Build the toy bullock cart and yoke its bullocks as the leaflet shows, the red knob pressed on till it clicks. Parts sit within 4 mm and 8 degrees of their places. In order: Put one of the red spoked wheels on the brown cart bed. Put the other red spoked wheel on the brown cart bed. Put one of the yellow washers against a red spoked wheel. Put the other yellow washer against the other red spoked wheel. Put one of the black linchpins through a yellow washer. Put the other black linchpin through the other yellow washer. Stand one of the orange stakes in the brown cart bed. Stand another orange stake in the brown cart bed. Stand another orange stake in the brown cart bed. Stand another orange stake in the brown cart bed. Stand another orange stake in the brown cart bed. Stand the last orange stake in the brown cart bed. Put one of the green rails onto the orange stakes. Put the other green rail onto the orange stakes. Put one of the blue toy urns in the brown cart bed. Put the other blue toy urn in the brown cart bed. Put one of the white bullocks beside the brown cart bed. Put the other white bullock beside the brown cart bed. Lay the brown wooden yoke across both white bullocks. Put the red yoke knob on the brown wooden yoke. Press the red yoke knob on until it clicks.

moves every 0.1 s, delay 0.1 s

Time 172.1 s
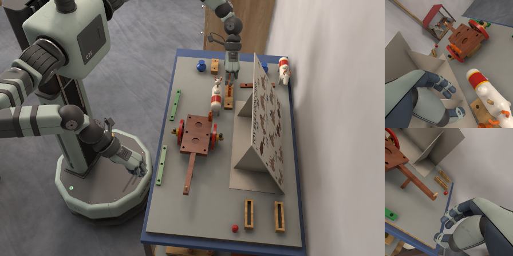C551 R462746403508600497594491466017t513524605i519555606m505554606r491533555e368686401 L541760517498600500504500600027t512480604i520441605m505441605r492466555e496673567

L504526512500505500500
L500513505
L499504502
hold
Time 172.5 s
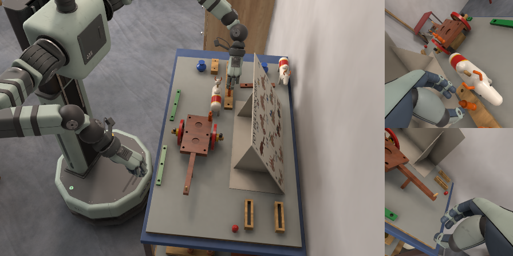C551 R462746403508600497594491467017t513524605i519555606m505554606r491533555e368686401 L544770521498600500510500599027t512480604i520441605m505441605r492466555e498680568

hold
L500507499
L500515499501500500500
L500519499
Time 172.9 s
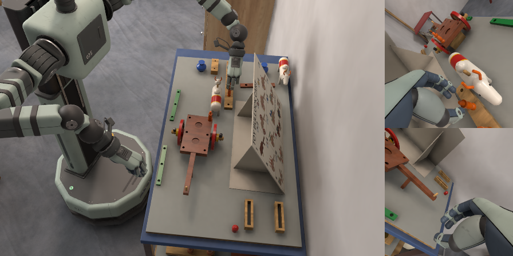C551 R462746403508600497594491467017t513524605i519555606m505554606r491533555e368686401 L544772521498600500510500599027t512480604i520441605m505441605r492466555e499683567

L500518500
L499517500
L499515501
L499509501
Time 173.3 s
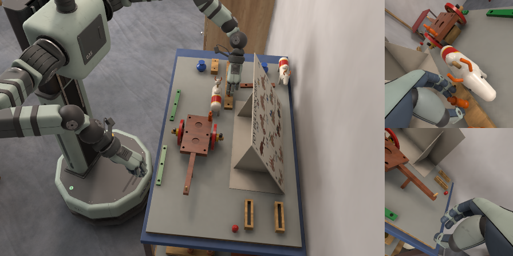C551 R462746403508600497594491467017t513524605i519555606m505554606r491533555e368686401 L544779520498600501510499599027t512480604i520441605m505441605r492466555e500689566

hold
hold
Lt500498500i500501500m500502500
Lt500495500i500505500m500505500
hold
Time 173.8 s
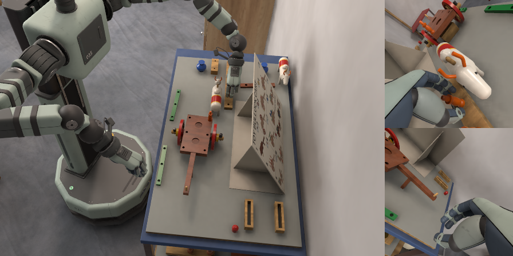C551 R462746403508600497594491467017t513524605i519555606m505554606r491533555e368686401 L544781520498600501510499599026t513480604i520441605m505442605r492466555e500689566

Lt500496500i500505500m500505500
Lt500496500i500505500m500505500
Li500505500m500505500
Lt500496500i500505500m500505500
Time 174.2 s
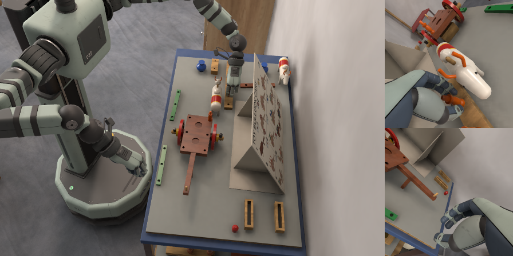C551 R462746403508600497594491466017t513524605i519555606m505554606r491533555e368686401 L544781520498600501510499599014t513474604i520448605m505448605r492466555e500689566

Lt500496500i500505500m500505500
Lt500498500i500505500m500505500
Li500501499m500501499
Lt500495498i499501499m500501498r500500499
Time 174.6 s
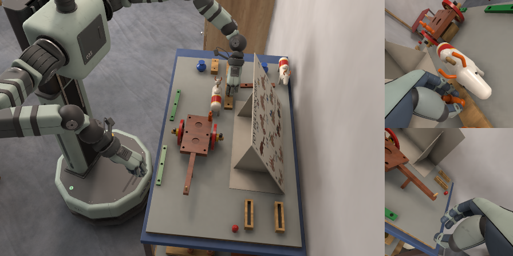C551 R462746403508600497594491467017t513524605i519555606m505554606r491533555e368686401 L544781520498600501510499599009t513473605i521452606m505452606r492466555e500689566

Lm500501499r500500498
Lt501493498i499503499m500503499
Lr500500498
hold
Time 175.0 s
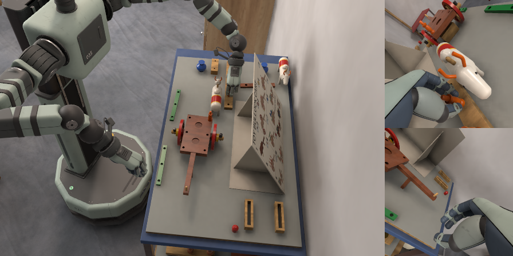C551 R462746403508600497594491467017t513524605i519555606m505554606r491533555e368686401 L544781520498600501510499599008t513472604i520451605m505452605r492466553e500689566

L499498501
L499492501t500495499r500499498
L499484500
L498477499
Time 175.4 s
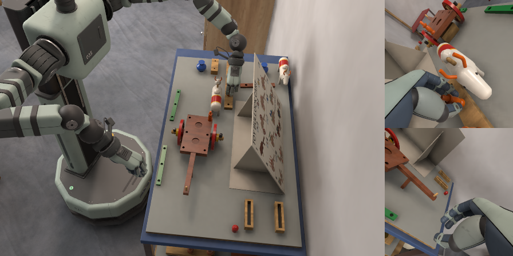C551 R462746403508600497594491467017t513524605i519555606m505554606r491533555e368686401 L544779520498600501510499599008t513472604i520452605m505452605r492466552e500687566

L497472498
L496463495
L495455491
L493450486
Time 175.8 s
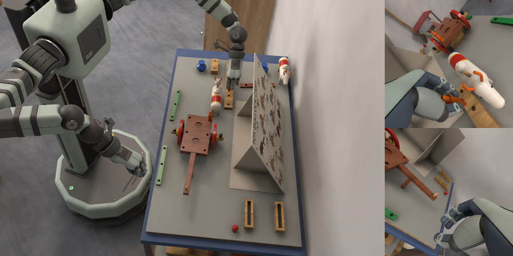C551 R462746403508600497594491467017t513524605i519555606m505554606r491533555e368686401 L543766519498600501510499599008t513472605i520452605m505452605r492465551e497676566

L491452481500501500500
L487460471
L484470462
L481483455499501500500
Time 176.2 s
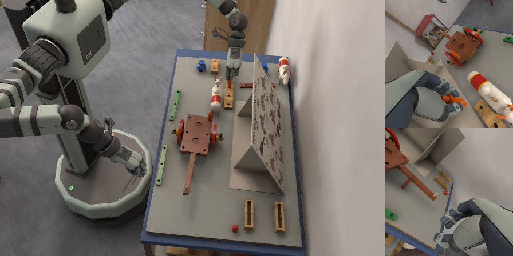C551 R462746403508600497594491467017t513524605i519555606m505554606r491533555e368686401 L539748509499600501511499599008t513472605i520452605m505452605r492465551e491665562

L480492451499502500500
L480498450e497503474
L480499450500502500500
L480500451
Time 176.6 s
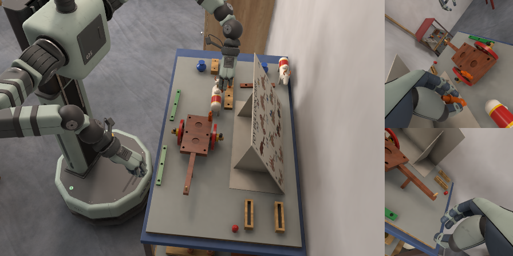C551 R462746403508600497594491466017t513524605i519555606m505554606r491533555e368686401 L531745488498600501513499599008t513472605i520452605m505452605r492465551e489664551

L480500451499501500500
L479503452499501500500
L480508454499502500500
L484521462
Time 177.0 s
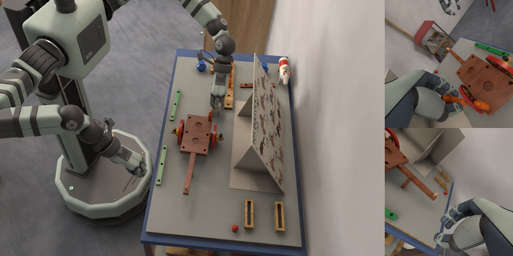C551 R462746403508600497594491466017t513524605i519555606m505554606r491533555e368686401 L522746468498600501515499599008t513472605i520452605m505452605r492465551e486668539

L489531472
L493531484
L496523494
L499512500
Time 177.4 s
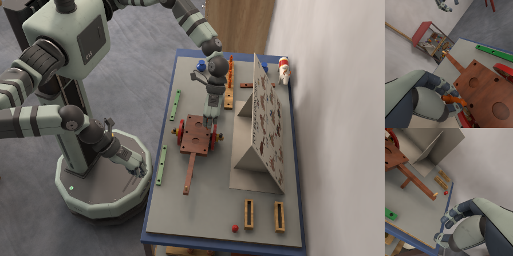C551 R462746403508600497594491466017t513524605i519555606m505554606r491533555e368686401 L518758457498600501516500599008t513472605i520452605m505452605r492465551e487678531

L499504501
hold
hold
L500501502500500499500
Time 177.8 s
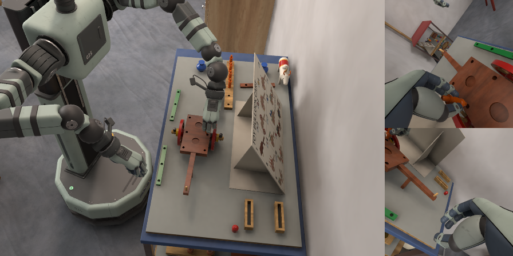C551 R462746403508600497594491467017t513524605i519555606m505554606r491533555e368686401 L518760457498600501516500599008t513472605i520452605m505452605r492465551e487679531

L501502502500500498500
L500501502500500498500
hold
hold
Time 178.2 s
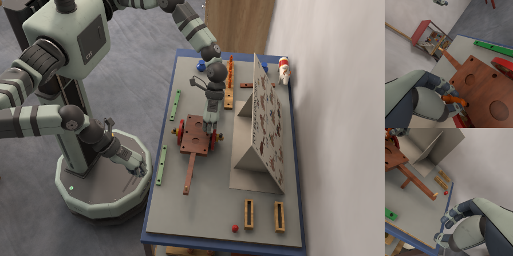C551 R462746403508600497594491466017t513524605i519555606m505554606r491533555e368686401 L518761457500600501516499599008t513472605i520452605m505452605r492465551e486678531

hold
L500500501501500500500
L500502502
L499504502
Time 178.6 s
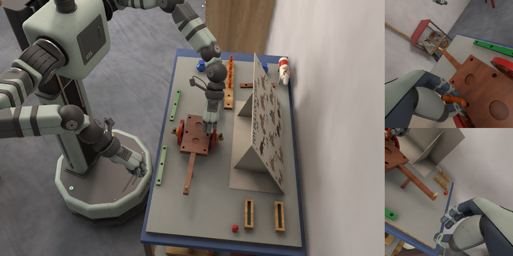C551 R462746403508600497594491467017t513524605i519555606m505554606r491533555e368686401 L518761457500600502516498599008t513472605i520452605m505452605r492465551e486679530

L499506502
L499508501
L499509501
L499506501
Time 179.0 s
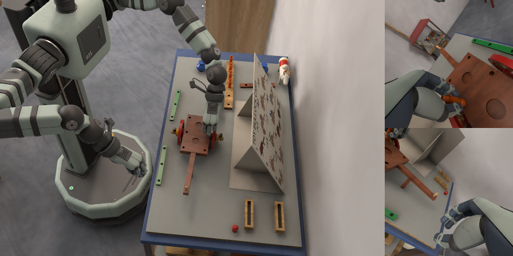C551 R462746403508600497594491467017t513524605i519555606m505554606r491533555e368686401 L518764457500600502516498599008t513472605i520452605m505452605r492465551e487681530

hold
hold
L499499502
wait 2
Lt500497500i500501500m500502500
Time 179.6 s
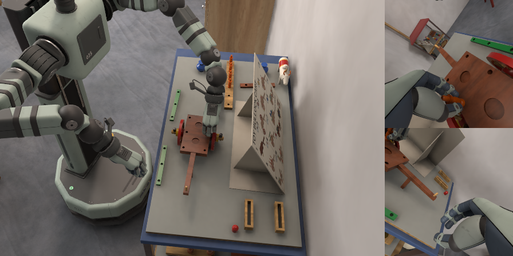C551 R462746403508600497594491467017t513524605i519555606m505554606r491533555e368686401 L518765457500600502516498599008t513472605i520452605m505452605r492465551e487681530

Lt499500500i500501500m500501500
Lt500501500i500499500m500499500
hold
Lt500501500i500498500m500498500
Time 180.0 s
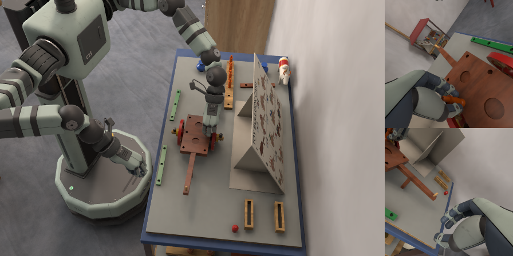C551 R462746403508600497594491467017t513524605i519555606m505554606r491533555e368686401 L518765457500600502516498599010t512474605i520451605m505451606r492465551e487681530

Li500498500
Lt500505500i500495500m500495500
Li500494500m500493500r500501502
Lt500503500r500501503
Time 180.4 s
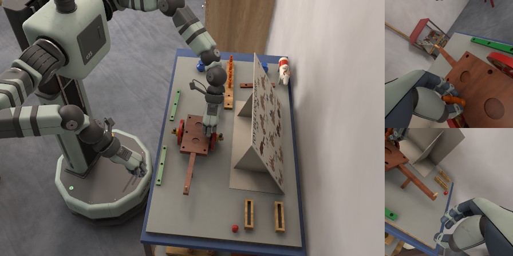C551 R462746403508600497594491467017t513524605i519555606m505554606r491533555e368686401 L518765457500600502516498599016t512476605i520448605m505448606r492465551e487681530

Lr500501504
hold
hold
hold
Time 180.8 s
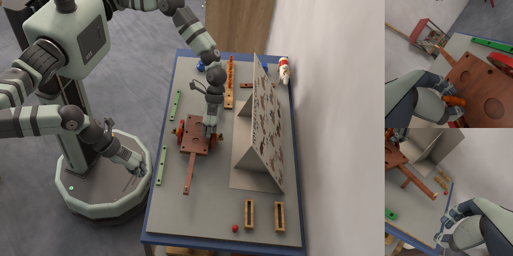C551 R462746403508600497594491467017t513524605i519555606m505554606r491533555e368686401 L518765457500600502516498599022t512478605i520444605m505443606r492466555e487681530

hold
L499489501
L499479502
L501472506499499500500t500502500i500497500m500498500
L502474513499497500500
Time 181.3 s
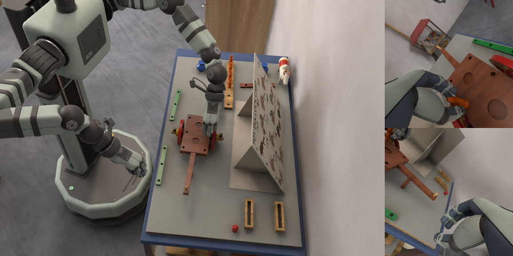C551 R462746403508600497594491467017t513524605i519555606m505554606r491533555e368686401 L518760457500600502516498599022t512478605i520444605m505443606r492466555e486677531

L508478529498492500500
L513484544497487501500
L516488553496484501500
L516491555495483500500
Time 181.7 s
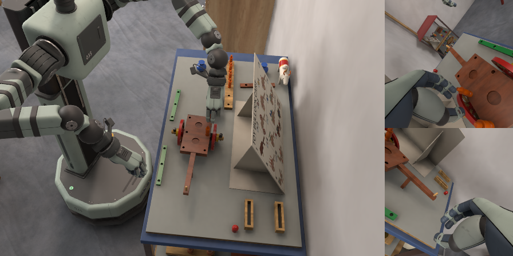C551 R462746403508600497594491467017t513524605i519555606m505554606r491533555e368686401 L523752470500600498502502600026t512480605i520441605m505441606r492466555e486665543

L516495556496483499500
L517497556496483499500e502488541
L517499556496483499500
L517501556496483500500
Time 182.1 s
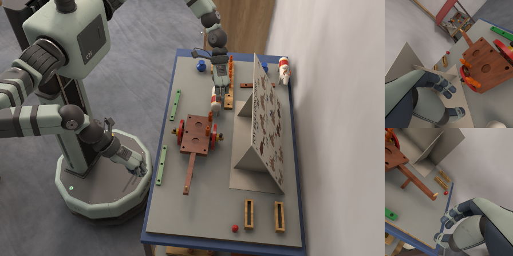C551 R462746403508600497594491467017t513524605i519555606m505554606r491533555e368686401 L530750492502600492478508597026t512480605i520441605m505441606r492466555e487658560

L517504556496483499500
L517509555496483499500
L515518552496484499500
L515525549497485498500
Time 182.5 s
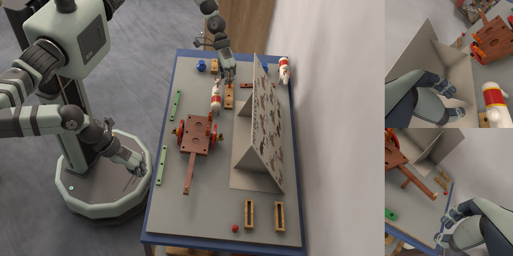C551 R462746403508600497594491467017t513524605i519555606m505554606r491533555e368686401 L538752514506599487455514588026t512480605i520441605m505441606r492466555e488659575

L513530545497486498500
L512531539498488498500
L508528528499492499500
L504523516499495499500
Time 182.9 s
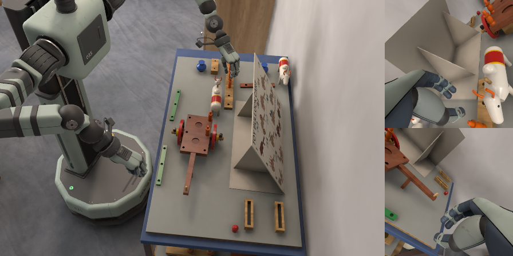C551 R462746403508600497594491467017t513524605i519555606m505554606r491533555e368686401 L544765531511598485440518578026t512480605i520441605m505441606r492466555e492667583

L501513506
hold
L499499500
hold
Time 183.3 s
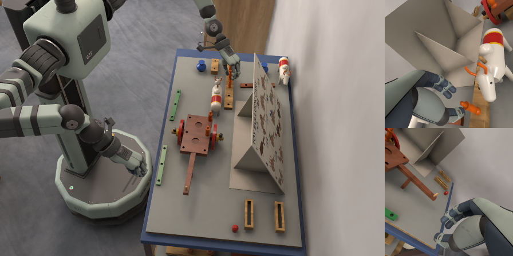C551 R462746403508600497594491467017t513524605i519555606m505554606r491533555e368686401 L545770533512598484438519576026t512480605i520441605m505441606r492466555e493670583

L499500501
L499507500
L499514499
L499518499
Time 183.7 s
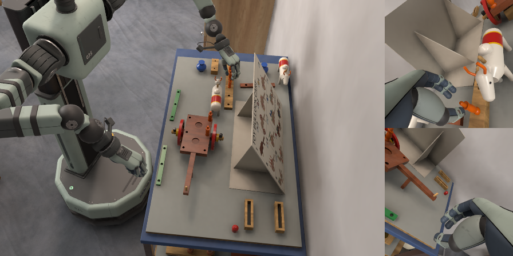C551 R462746403508600497594491467017t513524605i519555606m505554606r491533555e368686401 L545772533512598485438519576026t512480605i520441605m505441606r492466555e494673583

L500518500500501500500
L499517500
L499515501
L499509501
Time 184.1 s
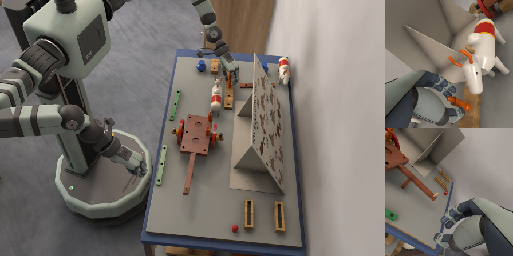C551 R462746403508600497594491467017t513524605i519555606m505554606r491533555e368686401 L545779533511598485438519576026t512480605i520441605m505441606r492466555e496679582

hold
hold
Lt500496500i500502500m500503500
Lt500493500i500506500m500506500
hold
